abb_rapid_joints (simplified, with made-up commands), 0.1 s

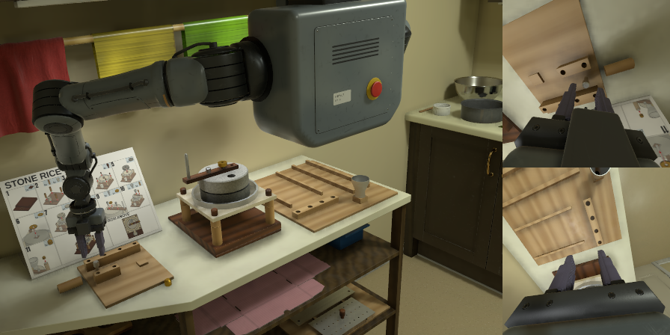R joints 111 52 -125 125 -68 0 78, 385 -266 273, 0 0 -100, -99 15 0, 44. L joints 82 53 -124 77 -50 4 -93, 473 449 86, 0 0 -100, 49 87 0, 38. Torso joints 719. Base. Camera -748 723 776, 77 -52 -37, -58 -81 -6
T_ROB_R: MoveAbsJ [110.7,52.3,-124.8,124.8,-68.2,0.0,77.6], v10, fine, tool0;
T_ROB_R: g_MoveTo 43.6;
T_ROB_L: MoveAbsJ [82.0,53.3,-123.8,76.9,-50.0,3.8,-92.8], v10, fine, tool0;
T_ROB_L: g_MoveTo 37.9;
Set_torso [718.7];
Set_base [0.0,0.0,0.0];

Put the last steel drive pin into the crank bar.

T_ROB_L: MoveAbsJ [79.4,52.1,-123.7,75.0,-47.3,3.6,-93.0], v150, fine, tool0;
Set_base [0.0,-0.1,0.0];
